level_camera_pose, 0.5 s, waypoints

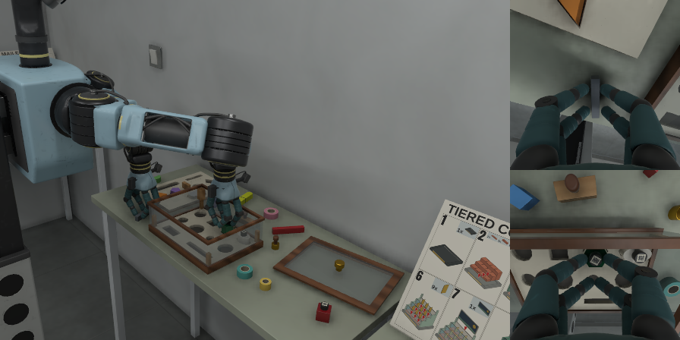R -60 648 1118, 0 100 0, 69 0 -72, 21, tips 19 -18 131, 19 19 131, -19 7 128, -19 -9 128. L -311 682 1223, 0 100 0, 89 0 -47, 14, tips 19 14 131, 19 -16 131, -19 -15 131, -19 17 131. Base. Camera 704, 2 40 92, 100 -4 0
R485662530500600500569500428021t500500500i500500500m500500500r500500500 L422670556500600500589500453014t500500500i500500500m500500500r500500500 B500500500

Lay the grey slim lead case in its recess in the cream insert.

R485664530500600500570500428023t500496500i500501499m500514503r500488503 L422671556500600500588500453000t500496499i500508498m500506498r500493498
